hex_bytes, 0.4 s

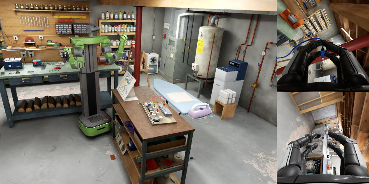R -737 525 2041, 20 11 -97, -20 -97 -15, 30, tips 18 -23 147, 18 23 147, -18 23 147, -18 -23 147. L -188 390 2840, -7 7 99, 48 -87 9, 0, tips 18 3 146, 18 -6 146, -18 -10 146, -18 11 146. Base. Camera 1091, 1 39 92, 100 -4 0

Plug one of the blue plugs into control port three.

81D8087EA800800800C318008008008008008008008008008008008007E580881B800800800FFF8008008008008008008008008008008008007EE6C0802
